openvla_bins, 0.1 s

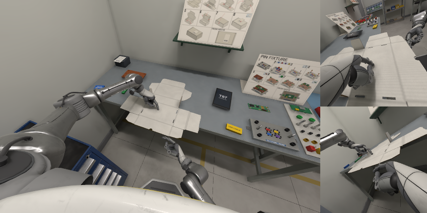R 12 259 684, -92 8 38, 19 -76 63, 0, tips 27 86 102, 31 119 131, 5 44 71, -10 41 64. L -84 9 826, -8 81 58, -99 -2 -11, 0, tips 27 -86 101, 31 -119 131, 6 -43 70, -11 -41 64. Base. Head 10 50. Camera 1458, 0 -64 -77

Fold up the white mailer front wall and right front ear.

125 120 123 127 131 128 0 128 128 128 128 128 128 128 128 128 128 128 128 128 128 128 128 128 128 0 128 128 128 128 128 128 128 128 128 128 128 128 128 128 128 128 128
